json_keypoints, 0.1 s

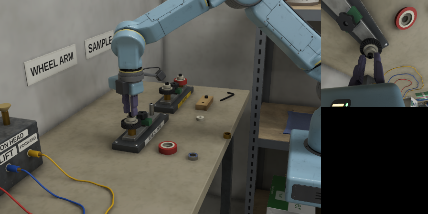R 599 239 956, 0 0 -100, -90 43 0, 21. Camera 190 1119 1337, 33 -87 -36, -94 -34 -3
{"arm": {"points": [598.7, 238.4, 1075.9, 617.4, 230.1, 955.9, 580.8, 247.4, 955.8]}}

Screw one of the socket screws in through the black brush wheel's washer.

{"arm": {"points": [597.4, 233.4, 1075.9, 618.3, 234.5, 956.0, 577.8, 233.3, 955.8]}}
